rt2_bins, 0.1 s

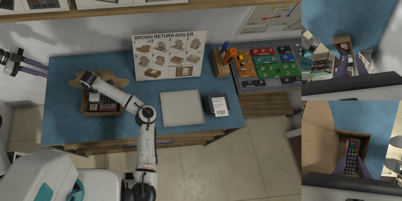R 524 -7 109, 0 0 -100, -100 0 0, 41. L 615 235 276, -2 -71 -71, 100 -1 -3, 30. Base. Camera 122 -264 1141, 35 -2 -94, -3 -100 1

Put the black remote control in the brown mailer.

0 128 128 116 128 128 128 189 128 128 128 128 128 128 194 128 128 128
